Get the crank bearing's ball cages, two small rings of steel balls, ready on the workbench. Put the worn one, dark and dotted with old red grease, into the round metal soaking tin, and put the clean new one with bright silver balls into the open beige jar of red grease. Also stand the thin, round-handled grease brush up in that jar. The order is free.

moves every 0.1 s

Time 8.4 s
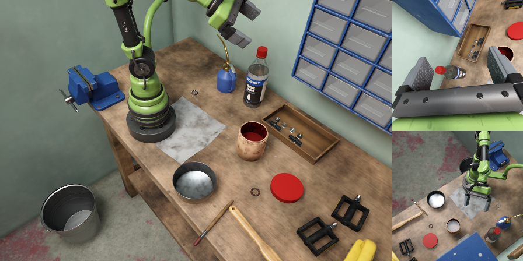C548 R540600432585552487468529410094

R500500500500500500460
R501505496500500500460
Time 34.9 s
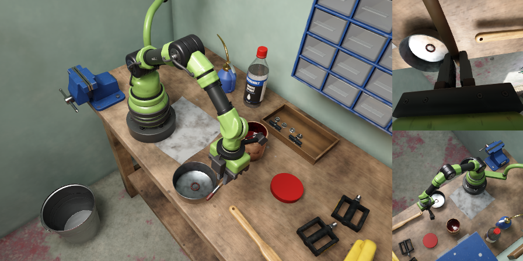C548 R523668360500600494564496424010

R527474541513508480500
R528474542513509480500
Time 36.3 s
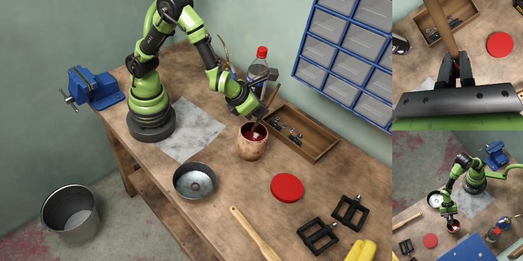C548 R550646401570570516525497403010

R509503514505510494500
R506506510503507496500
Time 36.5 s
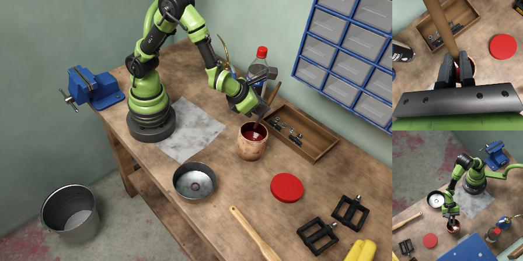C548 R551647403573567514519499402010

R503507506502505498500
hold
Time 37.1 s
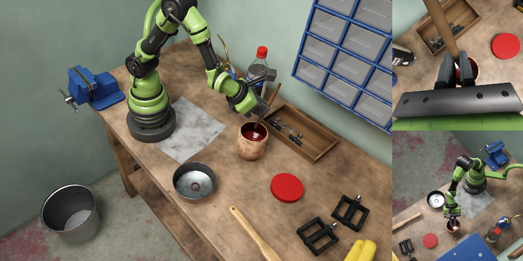C548 R552649404574566512516500401010

R500509500
R500519500500500499500
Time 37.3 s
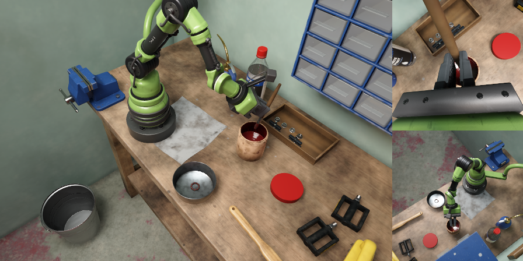C548 R552650404574566512516500401010

R500531500
R500538500
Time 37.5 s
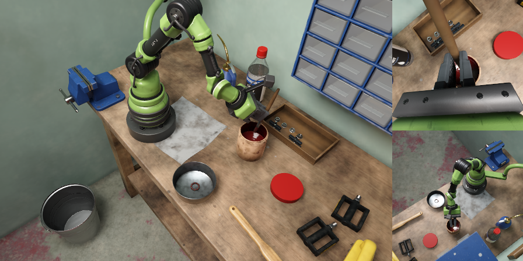C548 R552655404575565512516500401010

R499541500
R499540500
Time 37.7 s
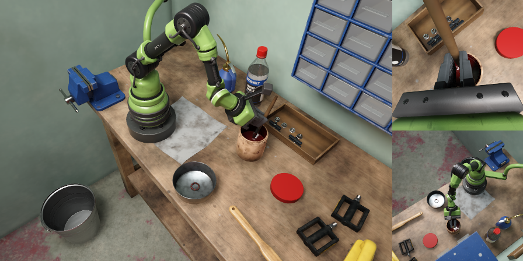C548 R552662404575565512516500401010

R499535500
R500530500
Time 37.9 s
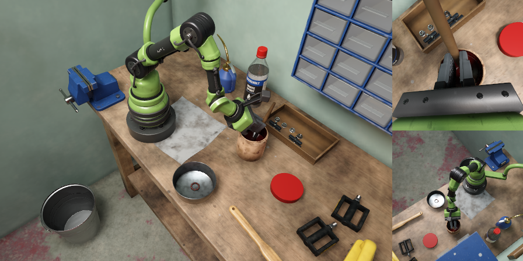C548 R552668404575565512516500401010

R500524500
R500518500
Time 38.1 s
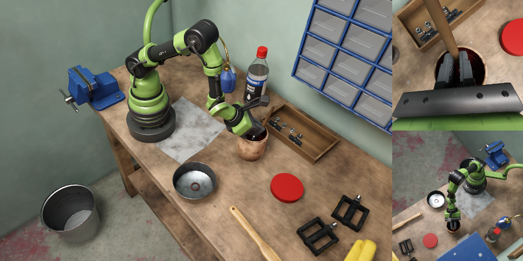C548 R552672404575565512516500401010

R500511500
hold
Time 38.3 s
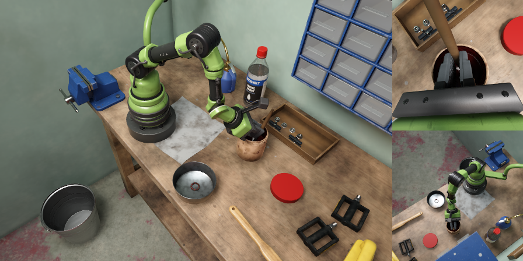C548 R552673404575565512516500401010

hold
hold
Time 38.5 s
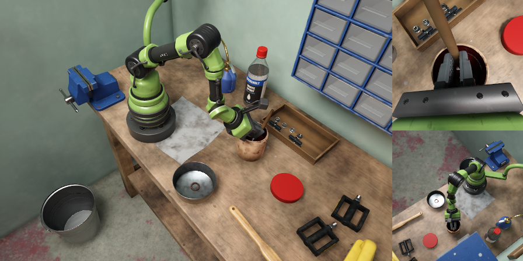C548 R552674404575565512516500401010

hold
hold
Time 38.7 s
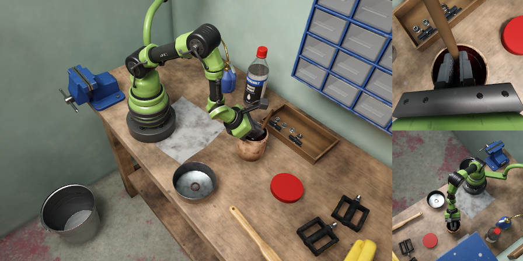C548 R552674404575566512516500401010

hold
hold
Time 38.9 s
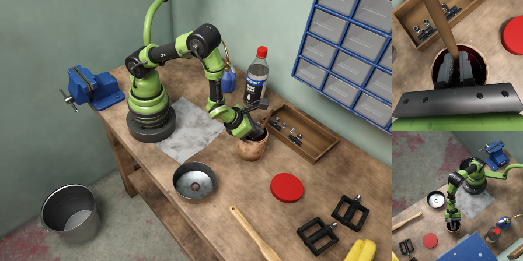C548 R552674404575566512516500401010

R500500500501500500510
hold
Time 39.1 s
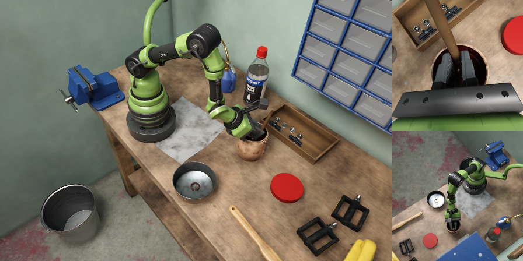C548 R552674404575565512516500401021

hold
hold
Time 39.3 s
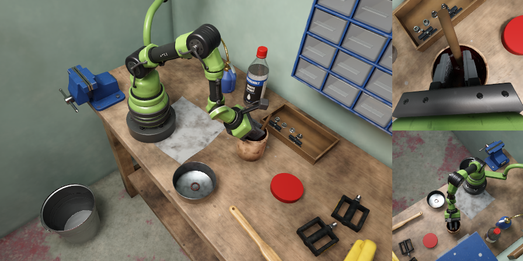C548 R552674404575565513516501401020

R497495500
R492487499
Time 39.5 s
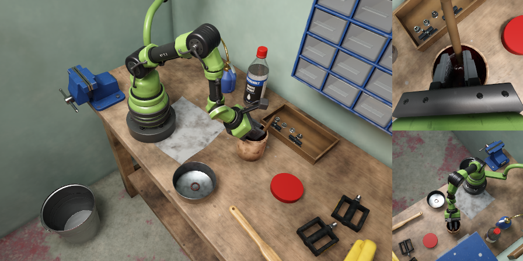C548 R551673404575565513516501401020

R485475497
R480463496
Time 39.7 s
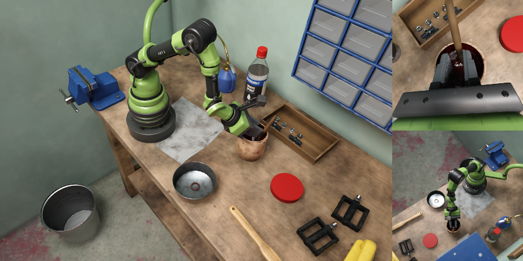C548 R549669403575565513516501401020

R477454496500500500540
R477449496500500500540
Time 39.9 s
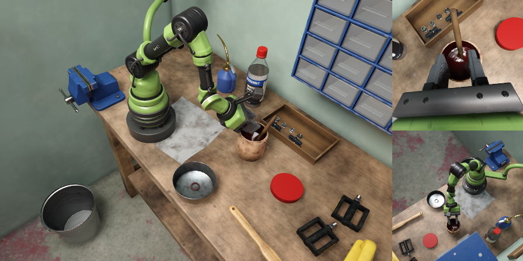C548 R545661403575565512516501401045

R479449497500500500540
R483453497500500500538
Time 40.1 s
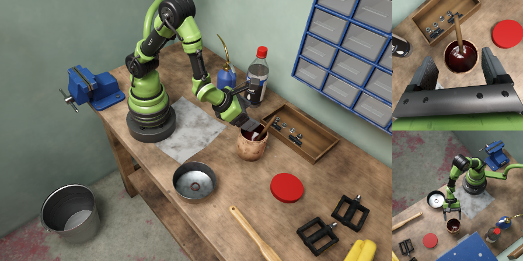C548 R542652402575565512516500401085

R487460498
R490467498
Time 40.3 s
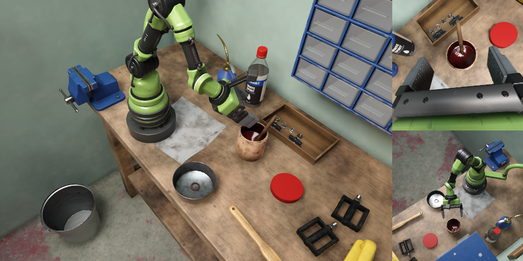C548 R540646402575565512516500401094

R494477499
R497487499
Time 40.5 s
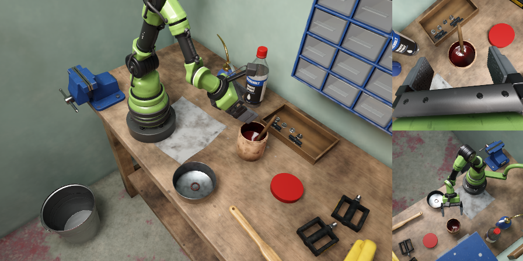C548 R539642402575565512516500401094

hold
hold
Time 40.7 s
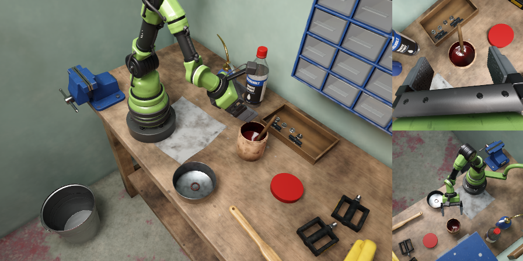C548 R538641402575565512516500401094

R500499500
hold
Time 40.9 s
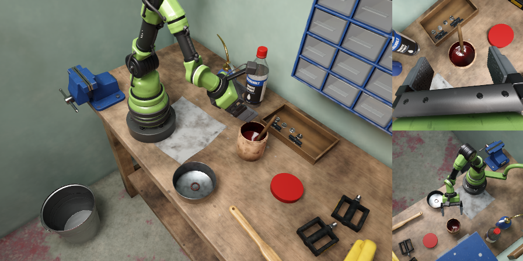C548 R538641402575565512516501401094

hold
hold
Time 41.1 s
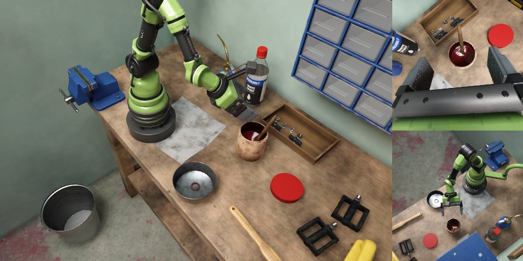C548 R538641402575565512516501401094

hold
hold
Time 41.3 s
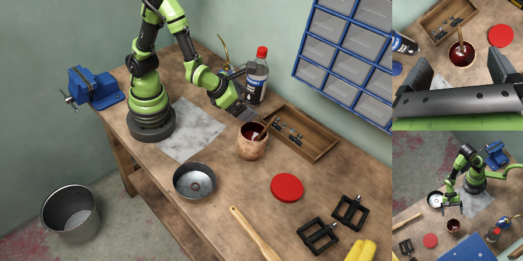C548 R538641402575565512516500401094

hold
hold
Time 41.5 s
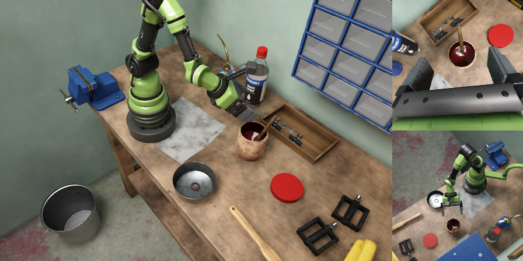C548 R538641402575565512516500401094

hold
hold
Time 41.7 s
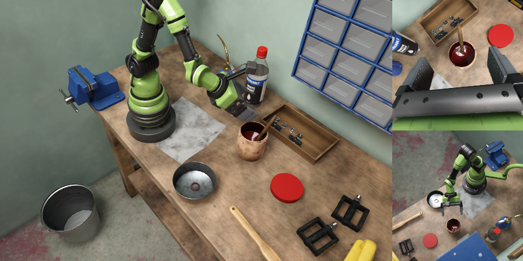C548 R538641402575565512516500401094

hold
hold
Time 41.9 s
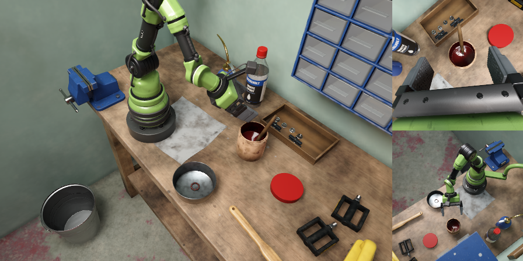C548 R538641402575565512516500401094

hold
hold
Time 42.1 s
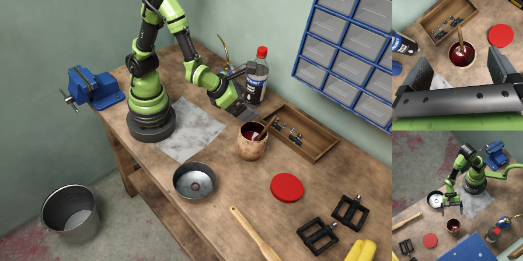C548 R538641402575565512516500401094

done
